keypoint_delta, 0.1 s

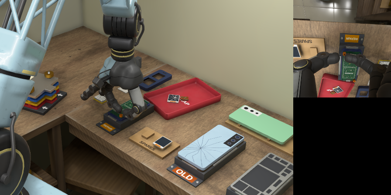R -51 756 1114, 0 100 0, -73 0 69, 10, tips 0 -18 158, 30 124 157, 0 15 161, -30 116 165. Camera 806, 1 53 85, 100 -2 0

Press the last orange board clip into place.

R504502497506498491500500498t500500500i500499501m500500500r500505495
